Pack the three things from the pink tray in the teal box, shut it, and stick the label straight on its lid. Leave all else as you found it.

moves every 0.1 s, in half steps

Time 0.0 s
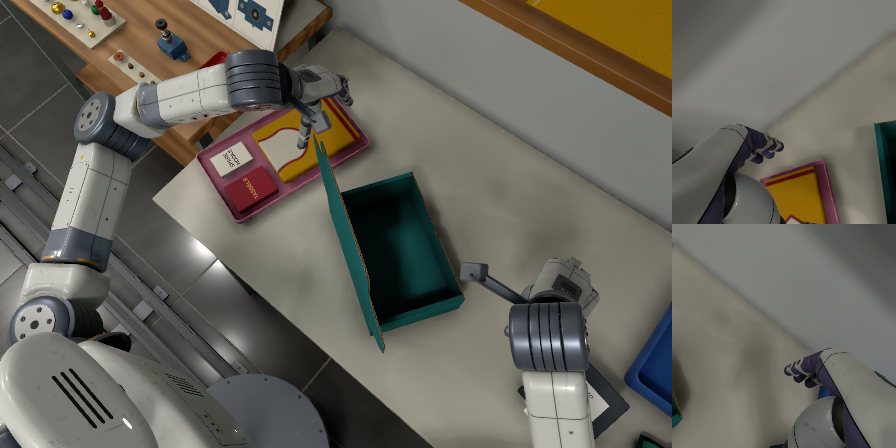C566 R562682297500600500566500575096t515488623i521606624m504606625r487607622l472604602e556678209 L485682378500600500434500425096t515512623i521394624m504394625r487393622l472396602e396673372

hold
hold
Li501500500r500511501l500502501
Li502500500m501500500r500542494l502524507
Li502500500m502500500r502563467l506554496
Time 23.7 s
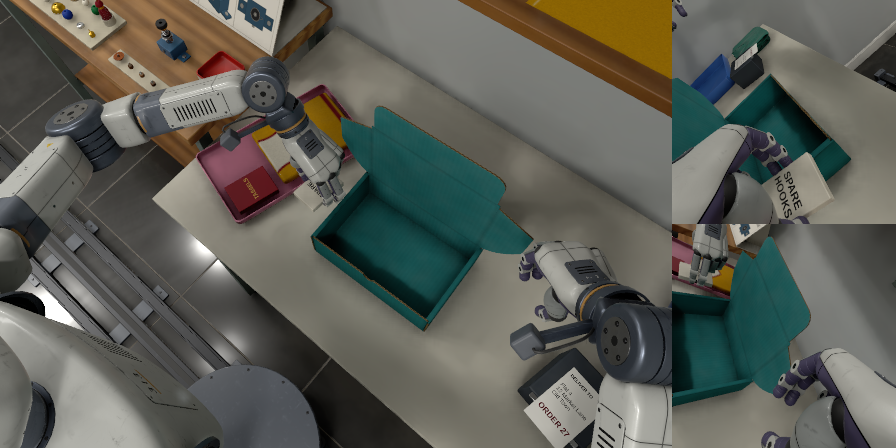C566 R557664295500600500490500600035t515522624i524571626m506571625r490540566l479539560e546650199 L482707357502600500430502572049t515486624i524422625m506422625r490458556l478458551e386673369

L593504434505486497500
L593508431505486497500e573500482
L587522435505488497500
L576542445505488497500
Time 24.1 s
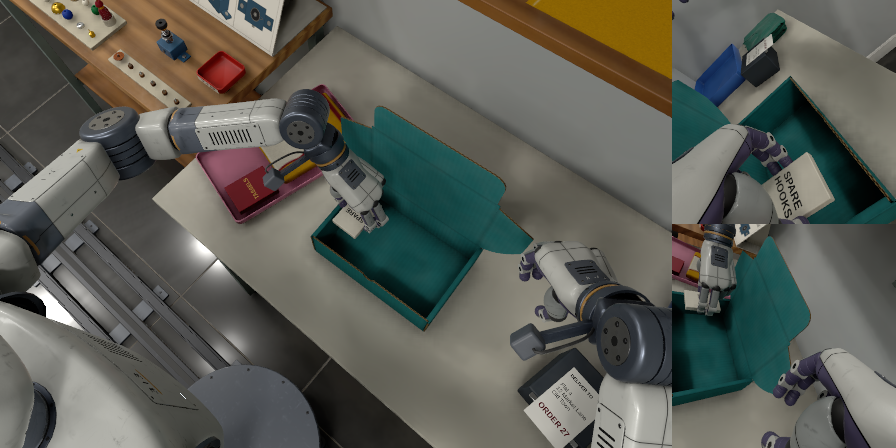C566 R557664295500600500490500600035t515522624i524571626m506571625r490540566l479539560e547651199 L500710344504600504424500566049t515486624i524422625m506422625r490458556l478458551e400673365

L552572463
L526594481502496499500
L505596494
L499580498
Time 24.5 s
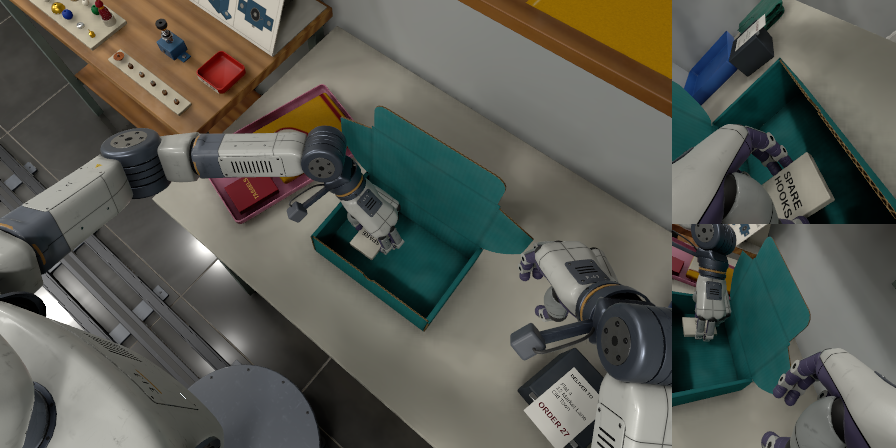C566 R557664295500600500490500600035t515522624i524571626m506571625r490540566l479539560e547651199 L505726340504600505423500563049t515486624i524422625m506422625r490458556l478458551e405680359

L498556501
L498538501
L500520500
hold
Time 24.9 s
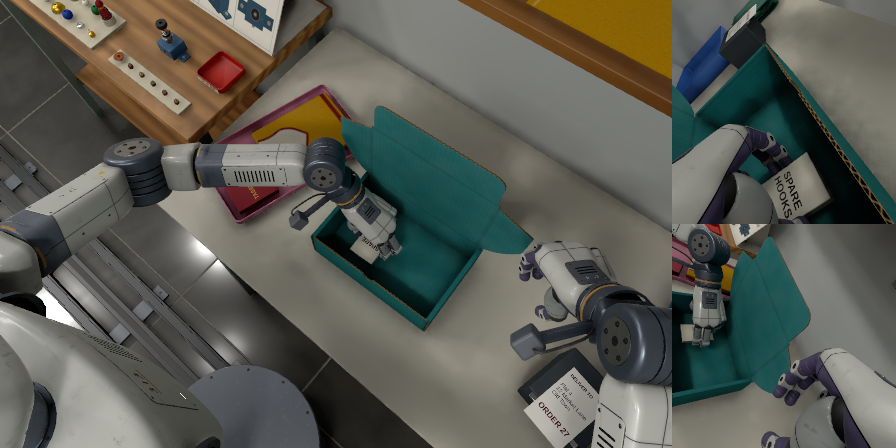C566 R557664295500600500490500600035t515522624i524571626m506571625r490540566l479539560e547651199 L505733341504600505423500563049t515486624i524422625m506422625r490458556l478458551e405684357

hold
hold
Lt500492499i500504499m500504499
Lt499500500i500501500m500501500
L500498500t500502500i500498500m500498500
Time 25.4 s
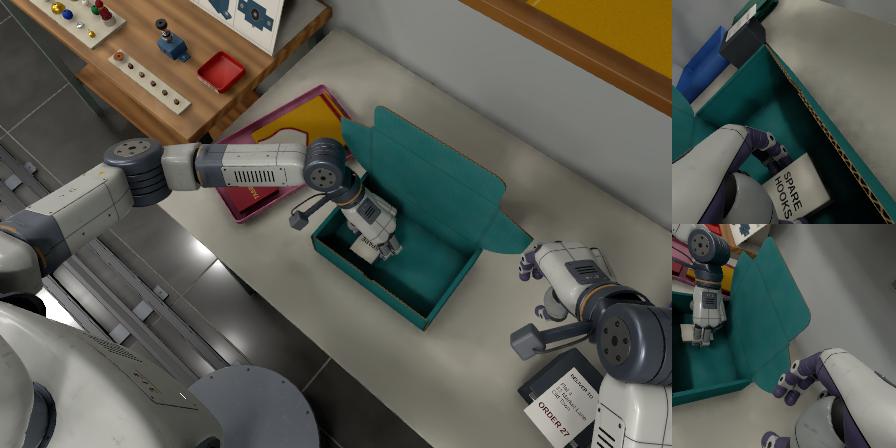C566 R557664295500600500490500600035t515522624i524571626m506571625r490540566l479539560e547651199 L505733341504600505423500563052t515488624i524421625m506421625r490458556l478458551e405684357

Lt500503500i500495500m500496500
Lt500509500i500489500m500488500r500501502l500501502
Lt500515500i500484500m500483500r500503503l500501504
Lt500512500m500487500r500501506l500501503
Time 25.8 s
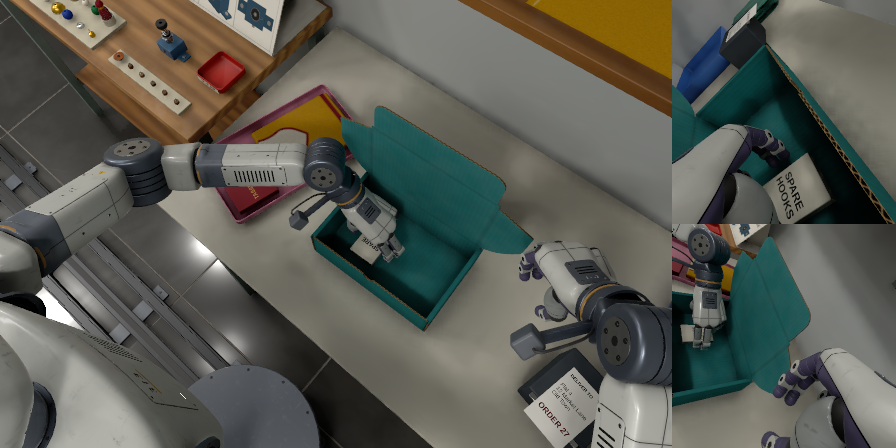C566 R557664295500600500490500600035t515522624i524571626m506571625r490540566l479539560e547651199 L505733341504600505423500563078t515500625i524407625m506406626r490460559l478459554e405684357

Lt500506500r500500504l501502503
Lr500500503l501502503
Lr500500502
L500488500r500500502l500500502
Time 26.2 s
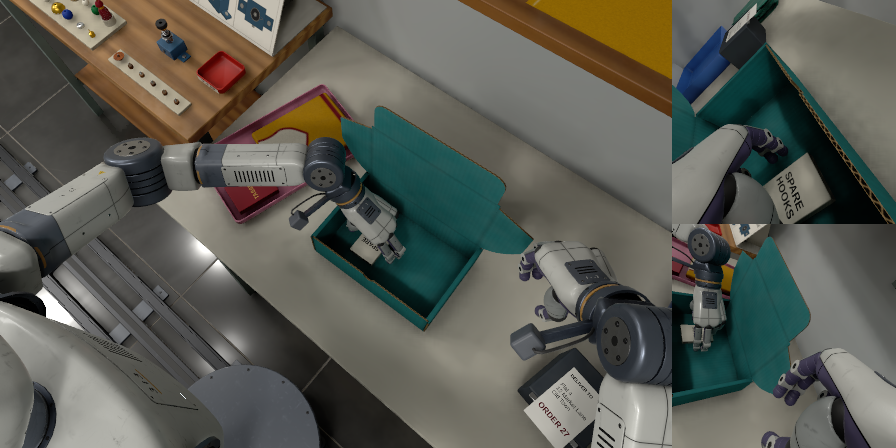C566 R557664295500600500490500600035t515522624i524571626m506571625r490540566l479539560e547651199 L505733341504600505423500563084t515503624i524404625m506403626r490460563l479462557e405684357

L499468498r500500502
L498442497r500500502l500500502e498470518
L497422495r500500502
L492410499
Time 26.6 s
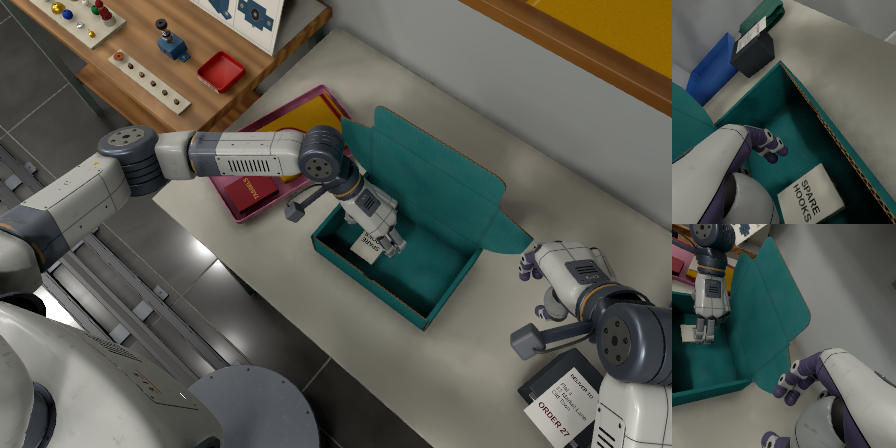C566 R557664295500600500490500600035t515522624i524571626m506571625r490540566l479539560e547651199 L504721340504600505423500563084t515503624i524404625m506403626r490460566l478461559e405680360

L486406500500502500500
L469418515500508500500
L443446534497514500500
L420476553494518499500
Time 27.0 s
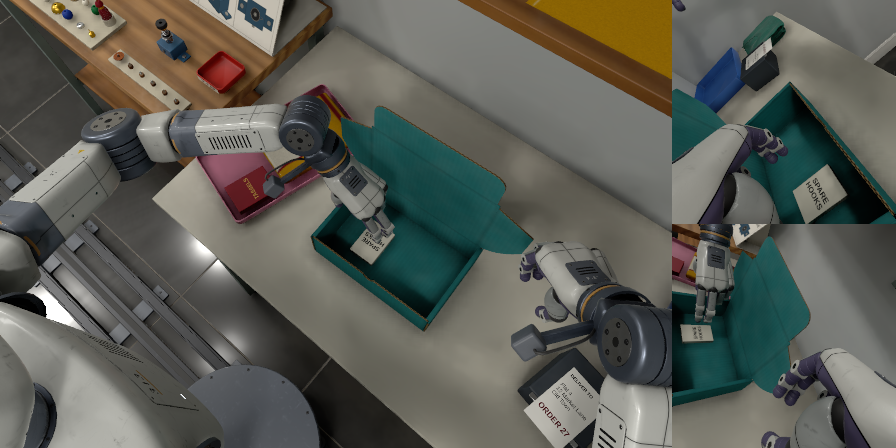C566 R557664295500600500490500600035t515522624i524571626m506571625r490540566l479539560e547651199 L497707344505600504427501568084t515503624i524404625m506403626r490460566l478461560e400674365

L408496564494522499500
L405508566494524499500
L405512563496522501500e426500514
L405516560496520501500e425496512
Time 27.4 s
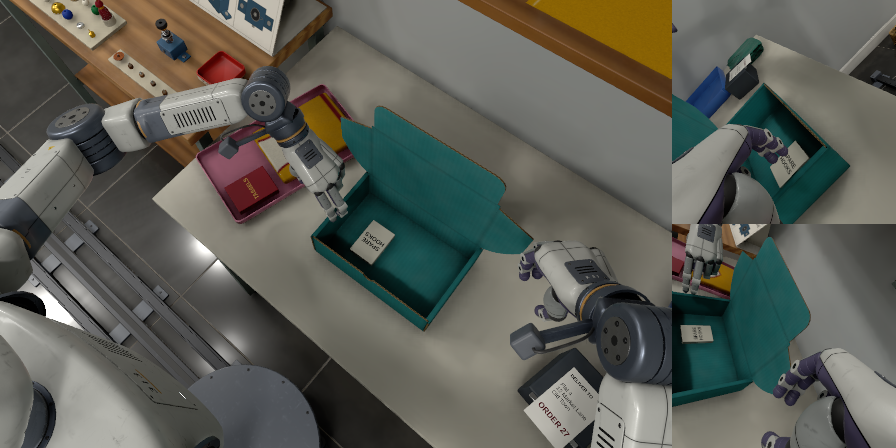C566 R557664295500600500490500600035t515522624i524571626m506571625r490540566l479539560e547650199 L478708356507600500438504578084t515503624i524404625m506403626r490460566l478461560e385675368

L404520559498518501500
L402526555500514503500
L401530551499510506500
L403534547500506507500
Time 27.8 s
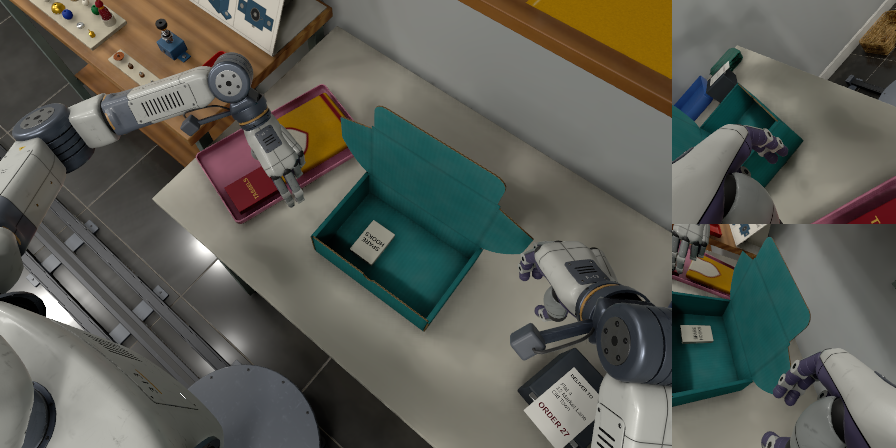C566 R557664295500600500490500600035t515522624i524571626m506571625r490540566l479539560e547651199 L459714367505600499445504583084t515503624i524404625m506403626r490460566l478461560e371675369

L404538544500504507500
L411536537500504507500
L424532532502502506500
L449522522
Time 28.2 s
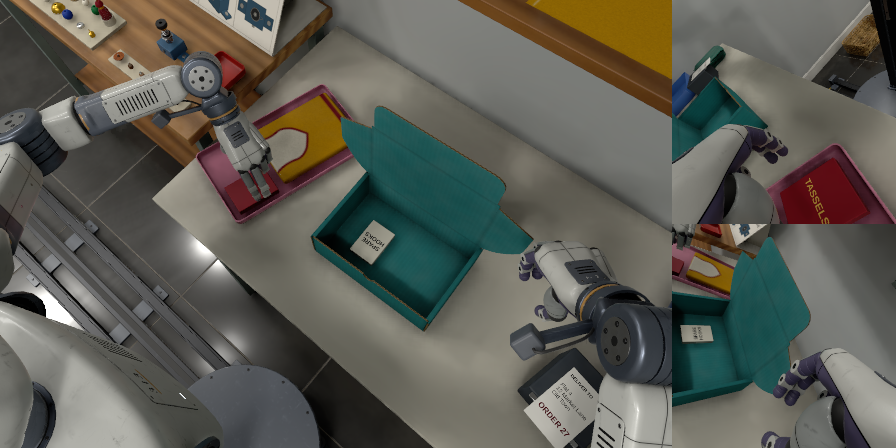C566 R557664295500600500490500600035t515522624i524571626m506571625r490540566l479539560e547651199 L442720374501600500446501584084t515503624i524404625m506403626r490460566l478461560e358675367

L475510510
L494502502
hold
hold
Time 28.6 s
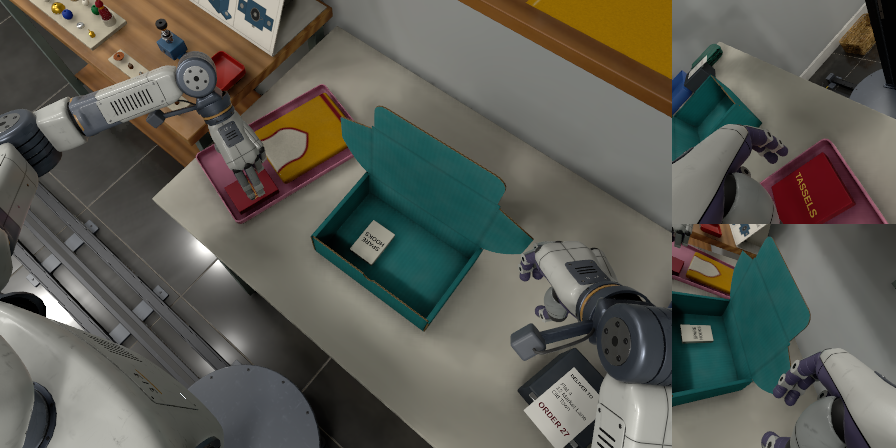C566 R557664295500600500490500600035t515522624i524571626m506571625r490540566l479539560e547651199 L441721374501600500446500584084t515503624i524404625m506403626r490460566l478461560e356675367

L502524499500500503500e504502499
L502548499e508510497
L502556499
L500546500
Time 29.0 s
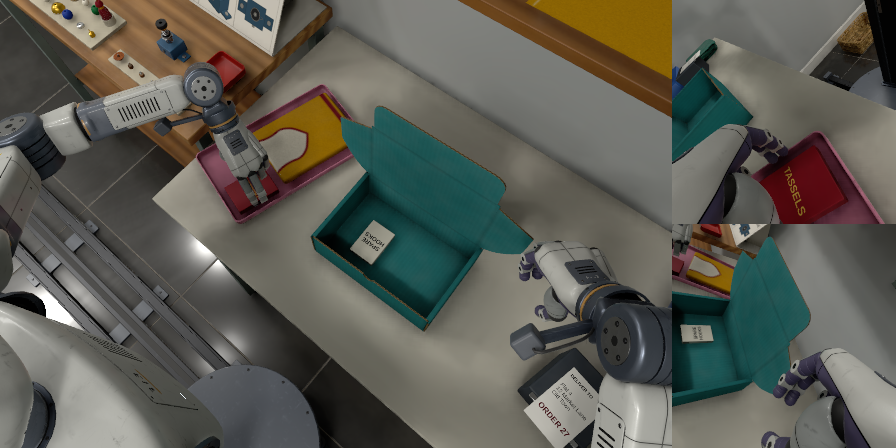C566 R557664295500600500490500600035t515522624i524571626m506571625r490540566l479539560e547650199 L441729374499600499446500584084t515503624i524404625m506403626r490460566l478461560e357676366

L494528512
L488514518
L490510514
L498514501
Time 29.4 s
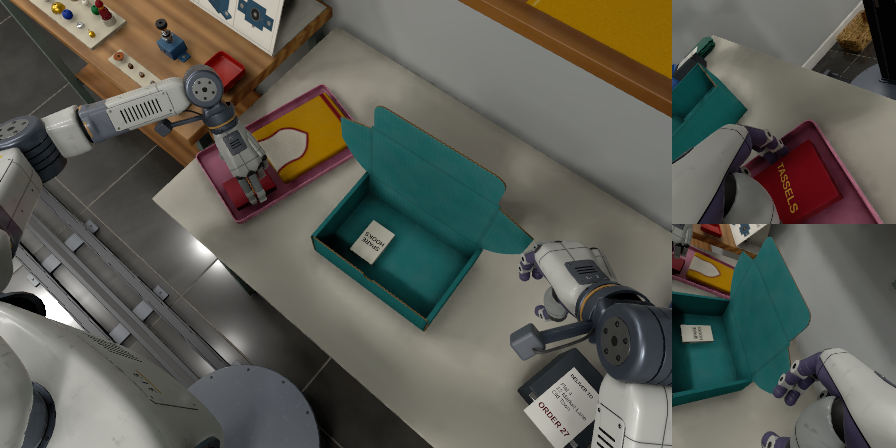C566 R557664295500600500490500600035t515522624i524571626m506571625r490540566l479539560e547650199 L439732377499600500446500584085t515503624i524403625m506403626r490460566l478461560e357678366

hold
hold
L500500500
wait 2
Lt500495500i500506500m500505500
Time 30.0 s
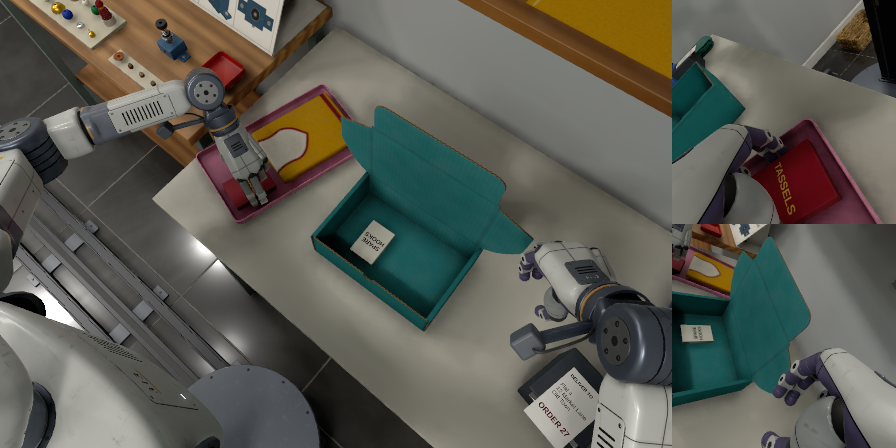C566 R557664295500600500490500600035t515522624i524571626m506571625r490540566l479539560e547650199 L440733376499600500446500584084t515503625i524404625m506403626r490460566l478461560e357678365

hold
Lt500496500i500506500m500505500
Lt500496500i500506500m500505500
Lt500496500i500506500m500505500
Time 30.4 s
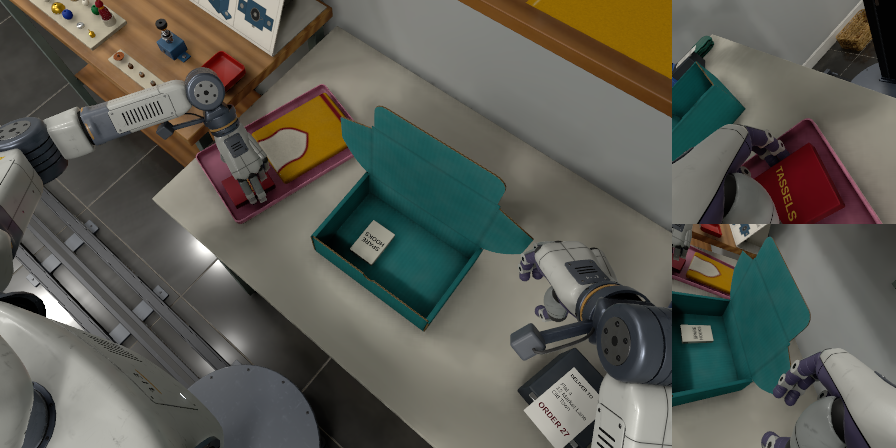C566 R557664295500600500490500600035t515522624i524571626m506571625r490540566l479539560e547650199 L440733376499600500446500584070t515497625i524412625m506410626r490460566l478461560e357678365

Lt500496500i500506500m500505500
Lt500501500i500501500m500505500
Lm500505500
Lt500494500i499503500m500501499
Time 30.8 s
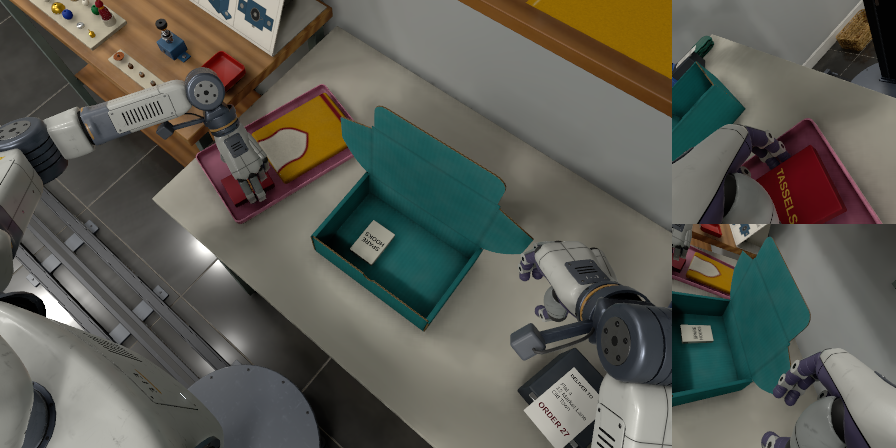C566 R557664295500600500490500600035t515522624i524571626m506571625r490540566l479539560e547650199 L440733376499600500446500584068t515498624i524414625m506415626r490460566l478461560e357678365

Lt500487500i499506500m500502499r500500497l501499498
Lt501482500i499508500m500505499
Lt501485500r500500497l501499497
Lt501485500i500509500m500508499r500500497
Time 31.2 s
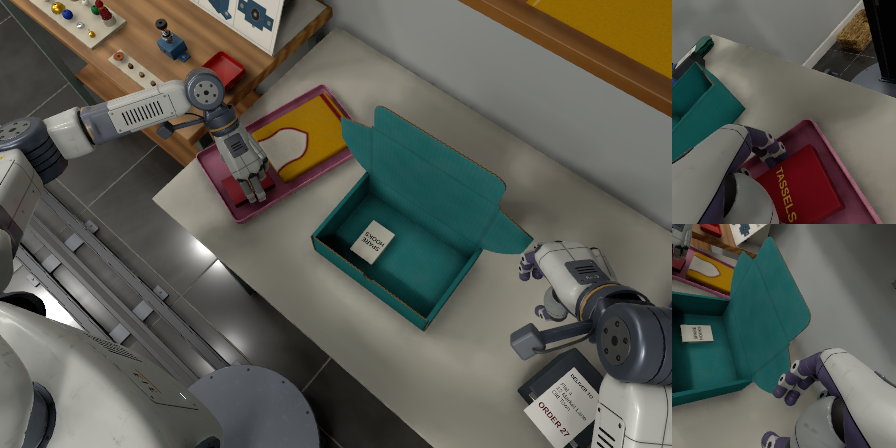C566 R557664295500600500490500600035t515522624i524571626m506571625r490540566l479539560e547650199 L440733376499600500446500584064t515494625i523415625m506414625r490460563l479460557e357678365

Lr500500497l500500498
Lr500500497l500500498
hold
Lt501485499r500500497l500499498
hold
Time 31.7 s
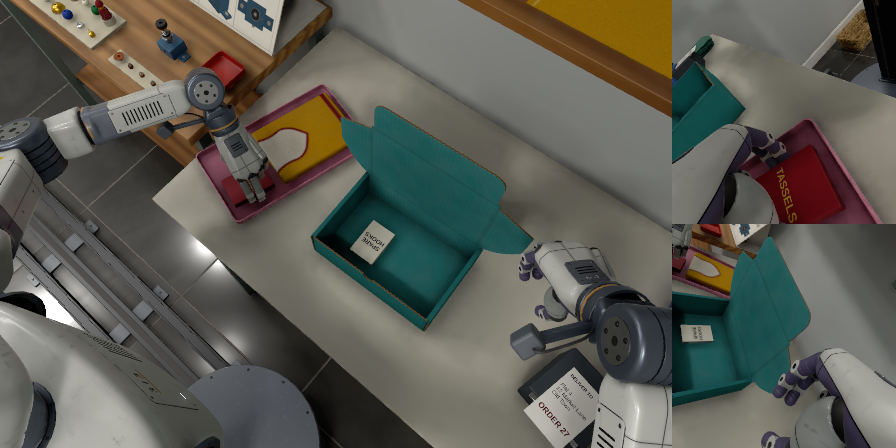C566 R557664295500600500490500600035t515522624i524571626m506571625r490540566l479539560e547650199 L440733376499600500446500584064t515494625i524415625m507415625r490460559l479460554e357678365

Lr500499498l500499498
L500498500
L500484500
L500462500r499499499l500499499
L508438494502498499500
